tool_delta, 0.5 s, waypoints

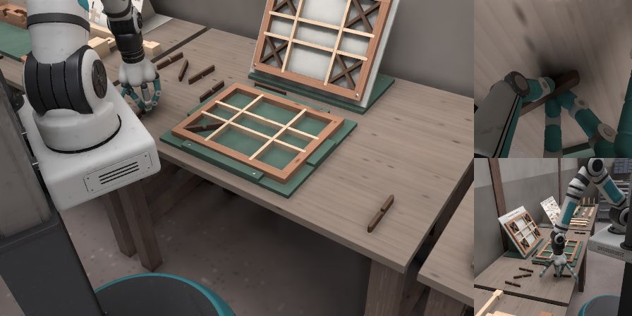R -320 748 1170, 0 100 0, 88 0 -47, 5, tips 0 -11 146, 107 -35 134, 6 8 146, -6 9 146, -105 -34 136. Base. Camera 769, -5 63 77, 100 8 0

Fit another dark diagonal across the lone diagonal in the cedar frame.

R499532454501501489495t500520486i490503507m490485489r511485488l511504507 B501500500
